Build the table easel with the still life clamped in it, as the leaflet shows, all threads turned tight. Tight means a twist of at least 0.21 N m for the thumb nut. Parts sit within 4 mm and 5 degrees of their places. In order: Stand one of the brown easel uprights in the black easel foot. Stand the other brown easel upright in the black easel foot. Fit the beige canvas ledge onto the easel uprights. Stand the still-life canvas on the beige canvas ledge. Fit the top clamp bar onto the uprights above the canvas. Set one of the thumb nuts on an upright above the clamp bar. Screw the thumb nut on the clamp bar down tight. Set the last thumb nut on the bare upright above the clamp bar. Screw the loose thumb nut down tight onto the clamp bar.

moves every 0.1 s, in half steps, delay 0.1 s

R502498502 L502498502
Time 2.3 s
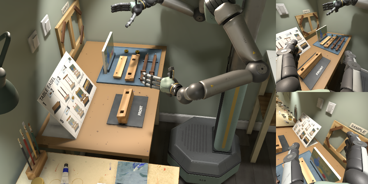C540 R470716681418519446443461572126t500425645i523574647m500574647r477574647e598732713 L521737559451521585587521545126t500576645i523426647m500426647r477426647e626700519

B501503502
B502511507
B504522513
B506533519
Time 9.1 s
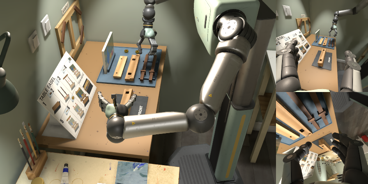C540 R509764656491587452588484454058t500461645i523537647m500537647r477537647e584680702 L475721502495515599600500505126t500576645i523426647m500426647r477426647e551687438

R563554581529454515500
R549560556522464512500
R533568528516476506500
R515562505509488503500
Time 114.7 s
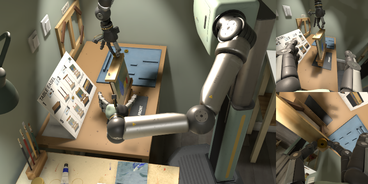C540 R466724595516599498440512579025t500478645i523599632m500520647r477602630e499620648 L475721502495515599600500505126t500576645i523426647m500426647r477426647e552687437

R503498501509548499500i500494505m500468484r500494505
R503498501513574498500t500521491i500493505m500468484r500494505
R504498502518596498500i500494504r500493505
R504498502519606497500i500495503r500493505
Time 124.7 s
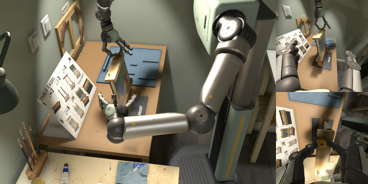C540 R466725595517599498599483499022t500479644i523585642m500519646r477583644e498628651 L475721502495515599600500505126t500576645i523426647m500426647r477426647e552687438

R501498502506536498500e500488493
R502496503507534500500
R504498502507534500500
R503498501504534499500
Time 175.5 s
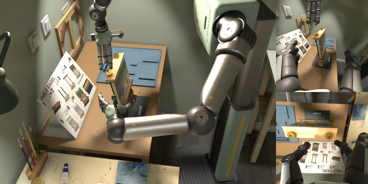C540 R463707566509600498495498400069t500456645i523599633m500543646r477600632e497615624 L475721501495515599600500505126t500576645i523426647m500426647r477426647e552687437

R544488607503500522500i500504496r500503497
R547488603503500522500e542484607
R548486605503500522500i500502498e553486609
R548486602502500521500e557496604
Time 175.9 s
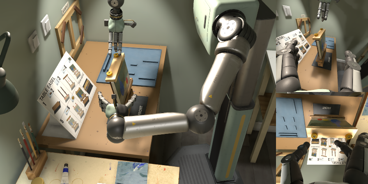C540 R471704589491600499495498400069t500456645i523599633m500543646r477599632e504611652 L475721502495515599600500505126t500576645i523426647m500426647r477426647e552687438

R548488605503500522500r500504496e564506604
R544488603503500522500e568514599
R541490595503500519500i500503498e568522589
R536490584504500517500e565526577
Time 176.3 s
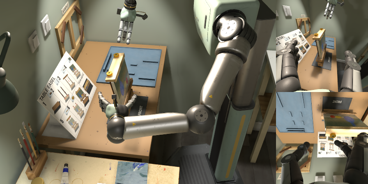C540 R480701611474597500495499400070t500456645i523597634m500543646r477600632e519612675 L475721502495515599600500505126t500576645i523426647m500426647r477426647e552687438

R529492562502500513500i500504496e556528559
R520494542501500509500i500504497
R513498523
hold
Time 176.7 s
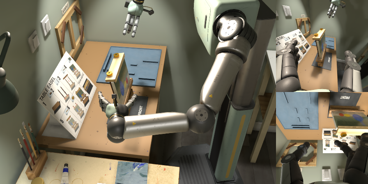C540 R486700624466594501496499400070t500456645i523601630m500543646r477600632e532618690 L476721502495515599600500505126t500576645i523426647m500426647r477426647e552687438

hold
hold
R503498501
hold
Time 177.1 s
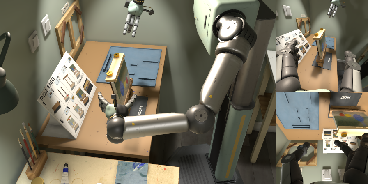C540 R486700624466594501496500400070t500456645i523602629m500543646r477600632e533618690 L475721502495515599600500505126t500576645i523426647m500426647r477426647e552687438

hold
hold
hold
hold
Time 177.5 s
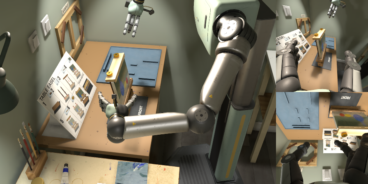C540 R486700624466594501496500400070t500456645i523602629m500543646r477600632e533618690 L475721502495515599600500505126t500576645i523426647m500426647r477426647e552687438

hold
hold
hold
hold
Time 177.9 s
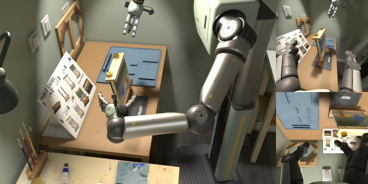C540 R486700624466594501496500400070t500456645i523602629m500543646r477600632e533618690 L475721502495515599600500505126t500576645i523426647m500426647r477426647e552687438

hold
hold
hold
hold
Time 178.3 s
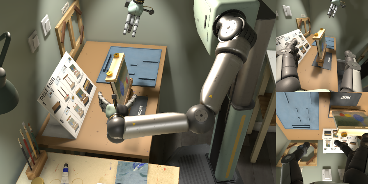C540 R486700624466594501496500400070t500456645i523602629m500543646r477600632e533618690 L475721502495515599600500505126t500576645i523426647m500426647r477426647e552687438

done
